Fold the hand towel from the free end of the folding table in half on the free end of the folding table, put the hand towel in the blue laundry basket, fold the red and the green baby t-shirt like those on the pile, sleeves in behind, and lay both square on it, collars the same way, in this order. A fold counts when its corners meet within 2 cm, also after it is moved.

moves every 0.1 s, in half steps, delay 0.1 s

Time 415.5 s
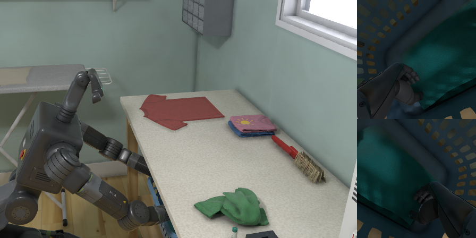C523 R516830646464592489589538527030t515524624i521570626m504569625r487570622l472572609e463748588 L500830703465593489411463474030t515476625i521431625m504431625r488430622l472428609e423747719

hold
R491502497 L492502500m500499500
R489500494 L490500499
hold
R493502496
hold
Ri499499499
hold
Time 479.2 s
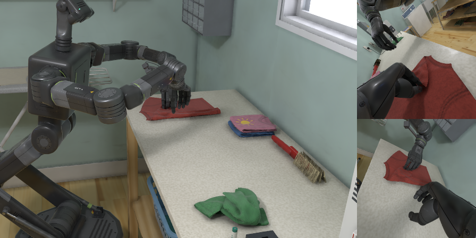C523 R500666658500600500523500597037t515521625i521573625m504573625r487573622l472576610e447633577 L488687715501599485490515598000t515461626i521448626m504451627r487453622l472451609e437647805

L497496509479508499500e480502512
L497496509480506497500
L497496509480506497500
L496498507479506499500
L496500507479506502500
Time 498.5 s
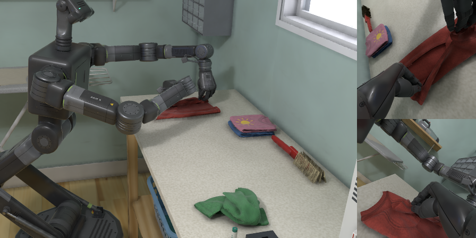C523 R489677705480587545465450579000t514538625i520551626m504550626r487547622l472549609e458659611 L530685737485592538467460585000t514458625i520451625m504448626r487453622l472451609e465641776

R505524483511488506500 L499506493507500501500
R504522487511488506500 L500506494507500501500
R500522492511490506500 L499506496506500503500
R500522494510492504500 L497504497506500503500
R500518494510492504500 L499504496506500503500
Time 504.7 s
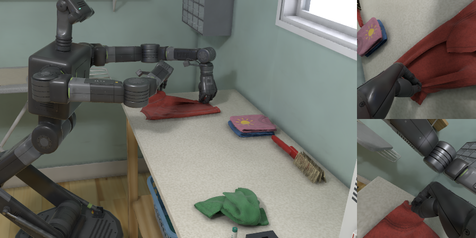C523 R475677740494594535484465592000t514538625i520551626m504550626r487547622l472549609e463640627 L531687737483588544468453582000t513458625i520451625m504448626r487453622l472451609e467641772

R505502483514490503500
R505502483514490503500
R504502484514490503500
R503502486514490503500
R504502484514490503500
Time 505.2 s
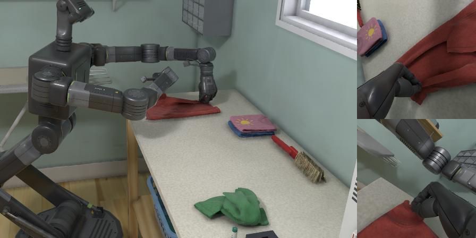C523 R477678737488589545478454586000t514538625i520551626m504550626r487547622l472549609e462650624 L531687736483588544468453582000t513458625i520451625m504448626r487453622l472451609e467641772

R504502482514490503500
R507500479513490504500
R508498474510488504500
R508498474509488503500
R507498473509488503500
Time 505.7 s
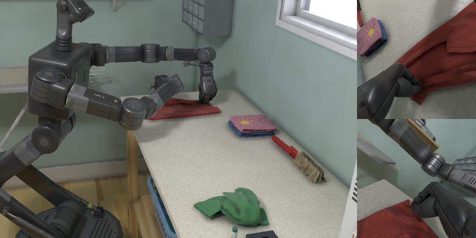C523 R479678732480583553471444577000t514538625i520551626m504550626r487547622l472549609e459660623 L531687736483588544468453582000t513458625i520451625m504448626r487453622l472451609e467641772

R508498474510486504500
R510496473509486503500
R507498473506488503500
R508500472501490501500
R508502472500490500500e503490503
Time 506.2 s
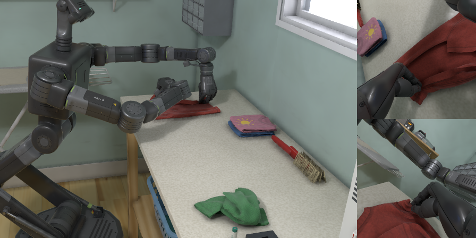C523 R481678726472579555465438571000t514538625i520551626m504550626r487547622l472549609e458663624 L531687737483588544468453582000t513458625i520451625m504448626r487453622l472451609e467641772

R508500472500490500500
R508502472500490500500
R507502476500492500500
R504500484499494499500
hold
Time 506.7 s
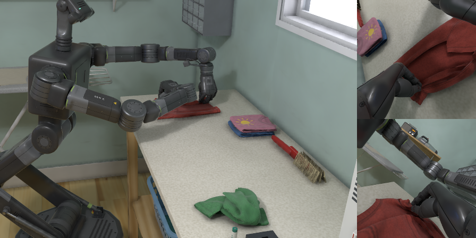C523 R484679719468579553460438568000t514538625i520551626m504550626r487547622l472549609e459661624 L531687736483588544468453582000t513458625i520451625m504448626r487453622l472451609e467641772

hold
hold
hold
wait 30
R496490501 L496496504494500497500
R494484506499502499500 L494492509489500494500
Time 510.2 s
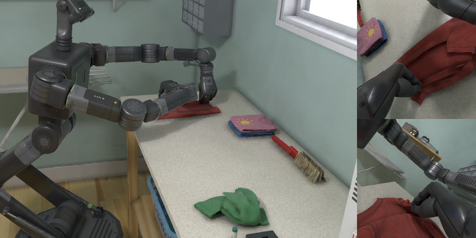C523 R484679719468579552459439568000t514538625i520551626m504550626r487547622l472549609e459661625 L531687737483589543468454583000t513458625i520451625m504448626r487453622l472451609e466641773

R492482509497502497500 L492492511484500493500
R492484509496502496500 L492490511484500493500
R493484507494502497500 L493492510486500494500
R494484506496502499500 L494492509486500494500
R493484504497502497500 L494494509484500496500
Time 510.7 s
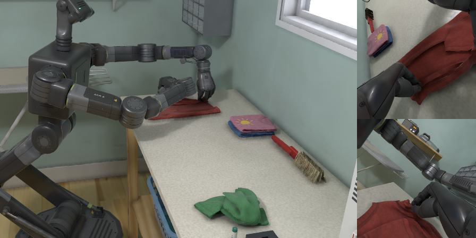C523 R483675722471582550459442571000t514538625i520551626m504550626r487547622l472549609e460658624 L529686739488595531465467588000t513458625i520451625m504448626r487453622l472451609e461643781

R494488503 L493492510484500496500
R496490501497500497500 L493494510486500494500
R496490501496500499500 L493496510486500494500
R494490503496502499500 L494494509486500494500
R494490503 L494494509486500494500
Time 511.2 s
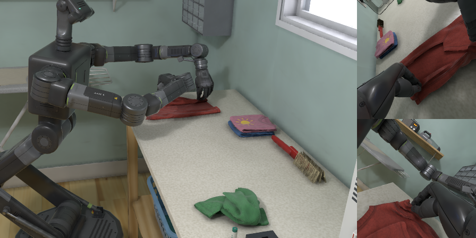C523 R482673723473584548459445573000t514538625i520551626m504550626r487547622l472549609e460656624 L529685742493598518464481592000t513458625i520451625m504448625r487453622l472451609e457646787

R496490501497502497500 L494494509484500493500
R497490500 L493496510486500494500
L494498506491500497500
hold
hold
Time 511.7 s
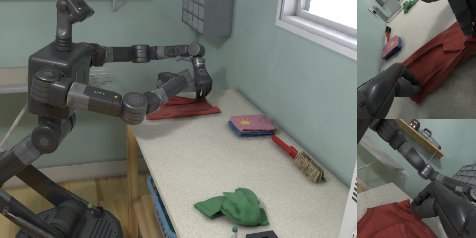C523 R482672723474585547459447574000t514538625i520551626m504550626r487547622l472549609e461654624 L528685743497600508464491593000t513458625i520451625m504448625r487453622l472451609e453648791

hold
hold
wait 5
L497496500499500499500t503484494i500507498m500504498r500498500l500498500
L497494500t502496497i501497500m500496499r500490501l499492501
L497494500497500497500t502509499i501489501m500489500r500486501l500487500
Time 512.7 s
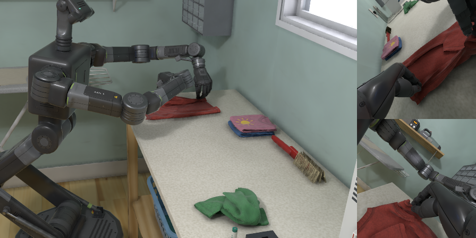C523 R482672723474585547459447574000t514538625i520551626m504550626r487547622l472549609e461654624 L528685743497600508464492593000t514458625i521450625m504448626r487452622l472450609e453648791

Lt501513500i500487501m500489500r500486500l500488500
L497496500496500499500t501513501i500488501m500491501r500490499l501493499
Lt500507500i500494499m500496500r500495499l501494500
Lt500502500i500498499m500499500
hold
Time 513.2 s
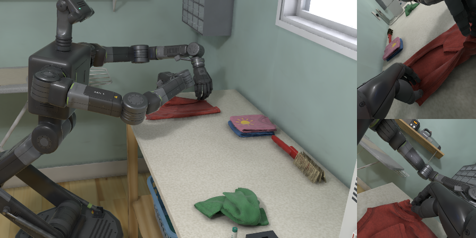C523 R482672723474585547459447574000t514538625i520551626m504550626r487547622l472549609e461654624 L528685744498600505464494593020t515471624i521436625m504435625r487435622l473434609e452648792

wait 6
L496486501496500499500t500502500i500498500m500498500r500498500l500498500
L494476506493500496500t500508500i500492500m500492500r500492500l500492500e492490511
L493472507490500496500t500512500i500488500m500488500r500490500l500489500
L494472506490500496500r500491500l500490500
L494474506491500497500
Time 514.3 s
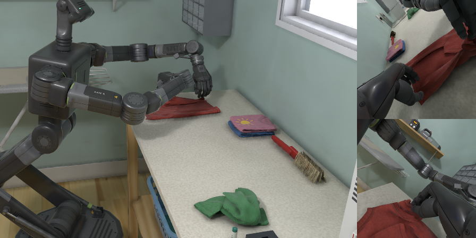C523 R482672723474585547459447574000t514538625i520551626m504550626r487547622l472549609e461654624 L527681745500600501464499593035t515478624i521428625m504428625r487428622l473426610e451647794

L494474509491500497500
L492480514487500496500
L488488524486500494500
L485492530486500494500
L488490527486500494500
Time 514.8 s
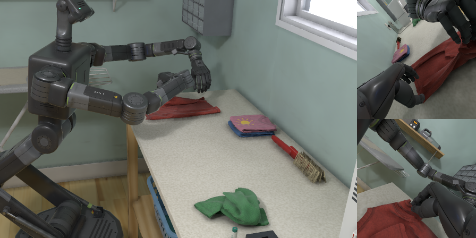C523 R482672723474585547459447574000t514538625i520551626m504550626r487547622l472549609e461654624 L526676749504599490464511593045t515483624i521423625m504423625r487423622l473420610e445648799

L493492516490500496500
L496496504
hold
hold
hold
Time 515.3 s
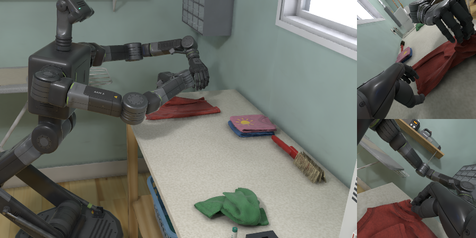C523 R482672723474585547459447574000t514538625i520551626m504550626r487547622l472549609e461654624 L525675751507598484464517592045t515483624i521423625m504423625r487423622l473420610e443648801

hold
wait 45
L480502489496500499500t500503500i500497500m500497500r500497500l500497500
L463506481490500496500t500509500i500491500m500491500r500491500l500492500
L453508476487500496500t500514500i500486500m500487500r500486500l500491499
L454506475487500496500t500517500i500484500m500484500r500484500l500489497
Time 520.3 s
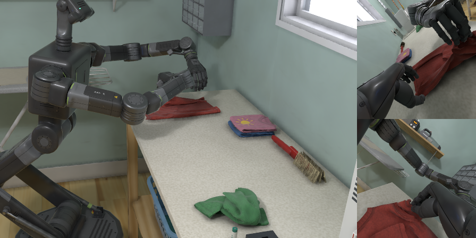C523 R482672723474585547459447574000t514538625i520551626m504550626r487547622l472549609e461654624 L520676749508598480464522591057t515489624i521417626m504417625r487417622l472414610e437650804

L456506474487500496500r500489500l500491497
L459508474490500496500
L472514481494502497500l500497499
L487518487l500498499
L496522493
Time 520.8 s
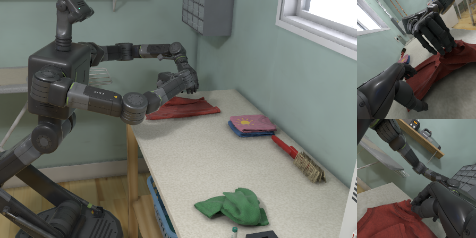C523 R482672723474585547459447574000t514538625i520551626m504550626r487547622l472549609e461654624 L512680743511595472466530589085t515503624i521404625m504404625r487403622l472403606e430651808

L497522492
L496522490
L496520490
L500510486e506500497
L505502480
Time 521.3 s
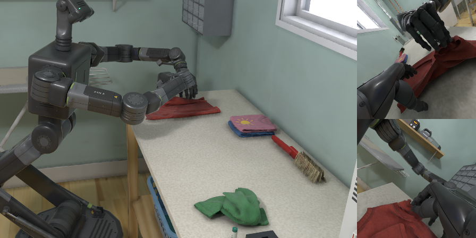C523 R482672723474585547459447574000t514538625i520551626m504550626r487547622l472549609e461654624 L511685741511595472466530589085t515503624i521404625m504404625r487403622l473404606e430652808

L507498476
L507498476
L505496477
L505496477
L505496477
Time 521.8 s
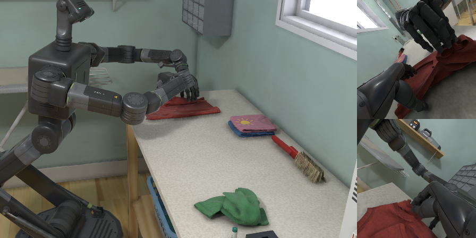C523 R482672723474585547459447574000t514538625i520551626m504550626r487547622l472549609e461654624 L513686736511595472466530589085t515503624i521404625m504404625r487403622l473404606e434653806

L505496477
L504498484
hold
hold
L496496499
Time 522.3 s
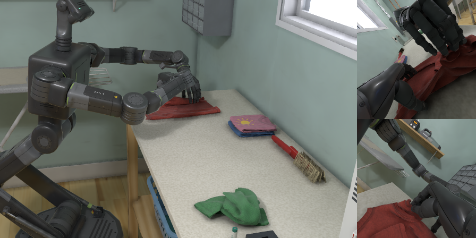C523 R482672723474585547459447574000t514538625i520551626m504550626r487547622l472549609e461654624 L515686732511595472466530589085t515503624i521404625m504404625r487403622l473404606e436654804

hold
hold
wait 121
L494496503493500499500t500496500i500504500m500504500r500504500l500504502
L492496509487500496500t500490500i500510500m500510500r500510500l500510503
L490496513486500494500t500488500i500512500m500512500r500512500l500511502
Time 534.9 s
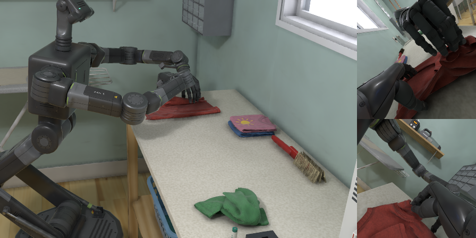C523 R482672723474585547459447574000t514538625i520551626m504550626r487547622l472549609e461654624 L514686733512594469466533588080t515501624i521406626m504406625r487406622l473407608e434655805

L490494510487500493500t500493500i500504500m500506500r500505500l500504501
L490494510487500496500t500495500i500502500r500505500l500502499
L490494510487500496500t500499500i500502500m500502500r500502500l500500499
L490494510486500494500i500501500m500501500r500505500l500503500
L490494510486500494500t500493500i500504500m500503500r500505500l500503500
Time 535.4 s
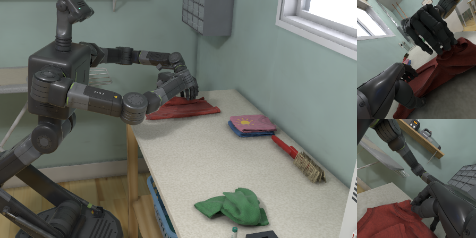C523 R482672723474585547459447574000t514538625i520551626m504550626r487547622l472549609e461654624 L512685736516589458468545583060t515491625i521416626m504416626r487416622l473416609e429656808

L492496509487500496500t500498500i500502500r500501500l500499500
L493498504490500496500t500496500i500502500r500502500l500502500
L492498503490500496500t500501500r500498500l500498500
L493498501489500494500
L492498503487500496500
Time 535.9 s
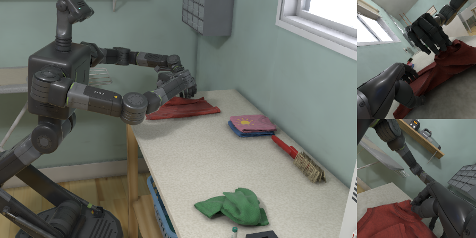C523 R482672723474585547459447574000t514538625i520551626m504550626r487547622l472549609e461654624 L511684737520584449470554578054t515487625i521418626m504418626r487420622l473418609e426657809

L493498501487500496500
L493498501490500496500
L492498500490500496500
hold
L496498499
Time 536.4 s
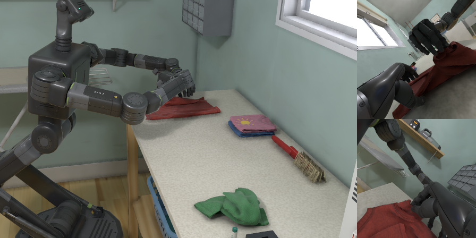C523 R482672723474585547459447574000t514538625i520551626m504550626r487547622l472549609e461654624 L509684738523577441472564572055t515488625i521418626m504418626r487418622l473416609e422659810

hold
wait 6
L500498494
L501498490
L501498487
L501496487
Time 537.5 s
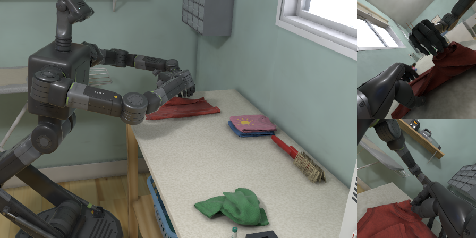C523 R482672723474585547459447574000t514538625i520551626m504550626r487547622l472549609e461654624 L510684736523577440472564572055t515488625i521418626m504418626r487418622l473416609e423660810

L503496489
L503496489
L504494493
L504492499
L504490501
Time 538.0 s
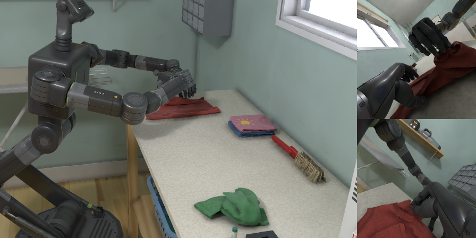C523 R482672723474585547459447574000t514538625i520551626m504550626r487547622l472549609e461654624 L511684734523577440472564572055t515488625i521418626m504418626r487418622l473416609e424660809

L504490501
L503492500
hold
hold
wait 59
L501494496
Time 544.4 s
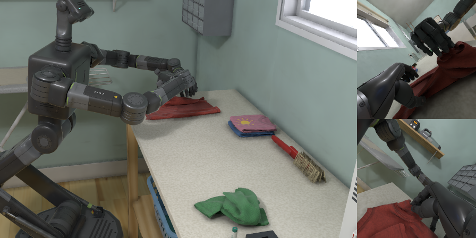C523 R482672723474585547459447574000t514538625i520551626m504550626r487547622l472549609e461654624 L512683735523577440472564572055t515488625i521418626m504418626r487418622l473416609e425660808

L506488494
L507486493
L506488494
L507492499
L509496503
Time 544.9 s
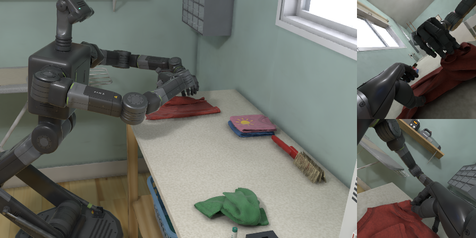C523 R482672723474585547459447574000t514538625i520551626m504550626r487547622l472549609e461654624 L514680734523577440472564572055t515488625i521418626m504418626r487418622l473416609e427661807

L510498504
L510496504
L511496506
L510498504
L510498504
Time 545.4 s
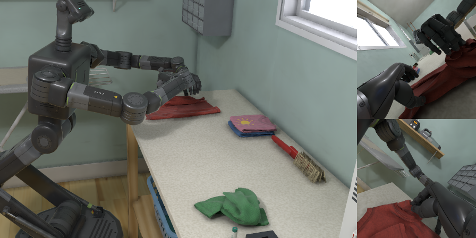C523 R482672723474585547459447574000t514538625i520551626m504550626r487547622l472549609e461654624 L517680736523577440472564572055t515488625i521418626m504418626r487418622l473416609e429661806

L510498504
L511498506
L511498506
L510498504
L509498503
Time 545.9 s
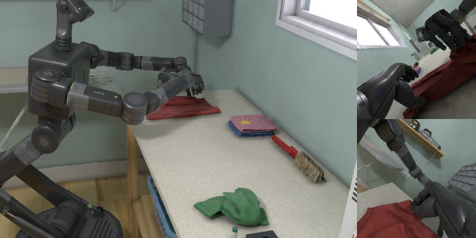C523 R482672723474585547459447574000t514538625i520551626m504550626r487547622l472549609e461654624 L521681738523577440472564572055t515488625i521418626m504418626r487418622l473416609e432662804

L506498503
hold
hold
L497496497
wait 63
L499502501499500499500
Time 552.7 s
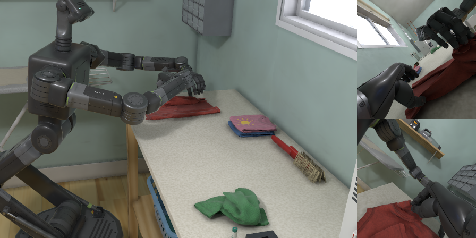C523 R482672723474585547459447574000t514538625i520551626m504550626r487547622l472549609e461654624 L522681738523577440472564572055t515488625i521418626m504418626r487418622l473416609e432663804

L499506504496500499500
L499510504496500499500
L499510504496500499500
L501504501
L506500500
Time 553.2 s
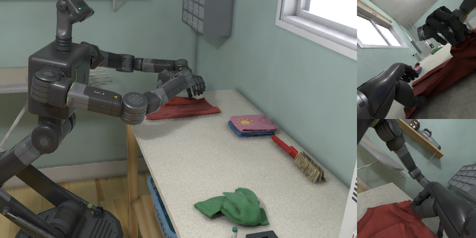C523 R482672723474585547459447574000t514538625i520551626m504550626r487547622l472549609e461654624 L522683739524575438473567570055t515488625i521418626m504418626r487418622l473416609e432664803

L508496500
L509498503
L509496503
L507496501
L508496500
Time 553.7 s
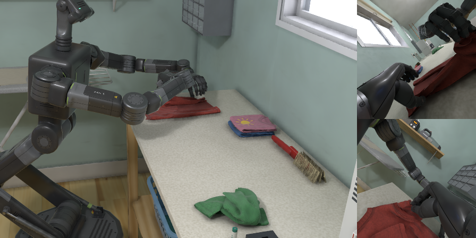C523 R482672723474585547459447574000t514538625i520551626m504550626r487547622l472549609e461654624 L525683740524575438473567570055t515488625i521418626m504418626r487418622l473416609e434665801

L508496500e510496496
L508494500e510494496
L508492500
L508492500
L508492500
